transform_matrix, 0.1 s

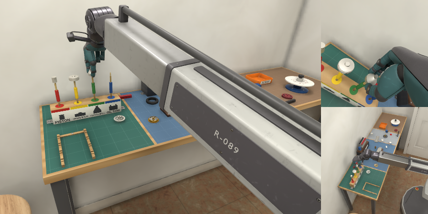R 794 377 179, 2 5 -100, 96 26 3, 20, tips 15 26 122, 24 61 123, 7 62 123, -8 29 64, -17 31 56. Base. Camera -29 282 475, 86 -18 -48, -18 -98 4
matrix: -0.265 0.964 0.019 0.794 0.963 0.264 0.052 0.377 0.045 0.032 -0.998 0.179; gripper: 0.020; thumb: 0.015 0.026 0.122; index: 0.024 0.061 0.123; middle: 0.007 0.062 0.123; ring: -0.008 0.029 0.064; little: -0.017 0.031 0.056
base: 0.000 0.000 0.000

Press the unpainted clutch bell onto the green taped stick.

matrix: -0.268 0.963 0.029 0.794 0.962 0.266 0.056 0.377 0.046 0.042 -0.998 0.179; gripper: 0.005; thumb: 0.017 0.042 0.117; index: 0.022 0.053 0.121; middle: 0.006 0.055 0.120; ring: -0.008 0.029 0.063; little: -0.017 0.031 0.057
